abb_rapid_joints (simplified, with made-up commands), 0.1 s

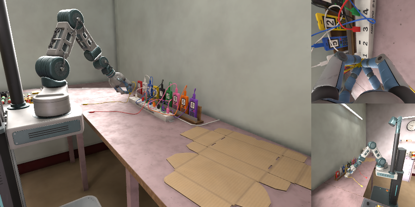R joints -75 46 24 127 19 -7 -109, 553 287 84, 65 -1 -76, -53 71 -46, 11, tips 0 -20 155, 7 0 152, 0 10 152, -19 0 156. Torso joints 574. Base. Camera -42 -921 416, 54 79 -30, 83 -56 1
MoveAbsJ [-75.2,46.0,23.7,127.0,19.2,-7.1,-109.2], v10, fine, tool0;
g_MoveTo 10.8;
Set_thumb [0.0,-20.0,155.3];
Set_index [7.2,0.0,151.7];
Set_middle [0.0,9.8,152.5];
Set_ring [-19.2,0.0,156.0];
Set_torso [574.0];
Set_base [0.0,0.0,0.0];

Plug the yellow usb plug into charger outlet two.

MoveAbsJ [-74.4,46.1,24.3,126.9,18.6,-7.9,-109.6], v40, fine, tool0;
g_MoveTo 0.0;
Set_thumb [0.0,-5.0,148.3];
Set_index [-6.3,0.0,143.2];
Set_middle [0.0,-5.7,142.9];
Set_ring [4.8,-1.0,142.4];
